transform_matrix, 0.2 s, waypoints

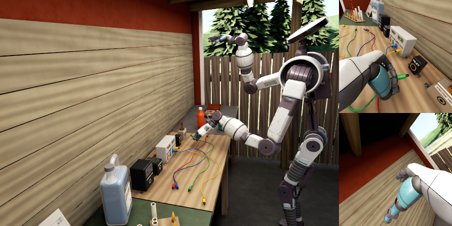R 745 -81 1611, 80 56 -20, 60 -76 25, 119, tips 21 -14 152, 30 130 154, 6 130 155. L 702 323 862, 64 -4 -76, 8 -99 12, 0, tips 24 -45 133, 28 -66 135, 9 -56 79. Base. Camera -206 1795 1599, 59 -76 -28, -80 -60 -7
right matrix: 0.013 0.596 0.803 0.745 0.320 -0.763 0.562 -0.081 0.947 0.250 -0.201 1.611; gripper: 0.119; thumb: 0.021 -0.014 0.152; index: 0.030 0.130 0.154; middle: 0.006 0.130 0.155
left matrix: 0.761 0.075 0.644 0.702 0.132 -0.990 -0.040 0.323 0.635 0.115 -0.764 0.862; gripper: 0.000; thumb: 0.024 -0.045 0.133; index: 0.028 -0.066 0.135; middle: 0.009 -0.056 0.079
base: 0.000 0.000 0.000

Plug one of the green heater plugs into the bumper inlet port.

right matrix: 0.013 0.596 0.803 0.746 0.320 -0.763 0.562 -0.081 0.947 0.250 -0.201 1.610
left matrix: 0.738 0.186 0.648 0.720 0.226 -0.974 0.022 0.350 0.635 0.130 -0.761 0.850; thumb: 0.024 -0.048 0.131; index: 0.028 -0.062 0.134
